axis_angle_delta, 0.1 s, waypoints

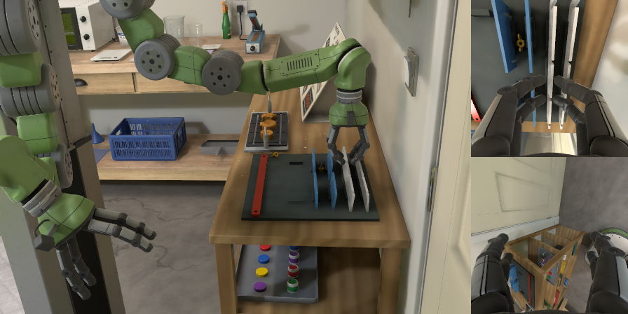R 335 -312 129, 56 22 -80, -73 -32 -60, 126, tips 18 -74 147, 18 74 147, -18 74 147, -18 -74 147. L 604 300 85, 1 -2 -100, 96 29 0, 12, tips 18 14 146, 18 -14 146, -18 -14 146, -18 14 147. Base. Camera 827 -863 640, -38 82 -42, 92 39 -6

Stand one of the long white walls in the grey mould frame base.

right position: 0.0 0.0 0.0; rotation: -0.69 -0.24 0.68 0.2; index: 0.0 0.0 0.0
left position: 0.4 0.2 -2.6; rotation: 0.92 0.38 0.10 0.3; gripper: 1.2; thumb: 0.0 0.0 0.0; index: 0.0 0.0 0.0; middle: 0.0 0.0 0.0; ring: 0.0 0.0 0.0
base: 0.0 0.0 0.0
